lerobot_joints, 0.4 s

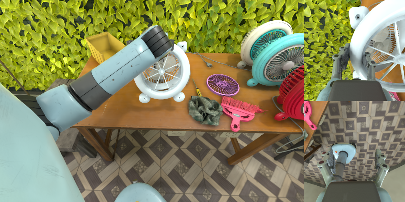R joints 30 0 86 0 -115 0, 515 -242 236, 0 0 -100, 0 -100 0, 104. L joints -3 9 106 -35 -56 -39, 510 407 242, 70 54 -46, -34 -31 -89, 23. Torso joints 562. Camera 123 55 516, 43 46 -77, 73 -68 0
{"right_j1.pos": 29.6, "right_j2.pos": 0.0, "right_j3.pos": 85.9, "right_j4.pos": 0.0, "right_j5.pos": -114.9, "right_j6.pos": 0.0, "right_grip.pos": 100, "left_j1.pos": -2.7, "left_j2.pos": 8.7, "left_j3.pos": 106.4, "left_j4.pos": -34.7, "left_j5.pos": -56.1, "left_j6.pos": -38.9, "left_grip.pos": 22, "t1.pos": 562.0}

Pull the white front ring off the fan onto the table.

{"right_j1.pos": 29.8, "right_j2.pos": -0.2, "right_j3.pos": 85.6, "right_j4.pos": -0.3, "right_j5.pos": -115.0, "right_j6.pos": 0.0, "right_grip.pos": 100, "left_j1.pos": -2.6, "left_j2.pos": 8.8, "left_j3.pos": 105.5, "left_j4.pos": -33.1, "left_j5.pos": -57.6, "left_j6.pos": -39.3, "left_grip.pos": 0, "t1.pos": 561.2}
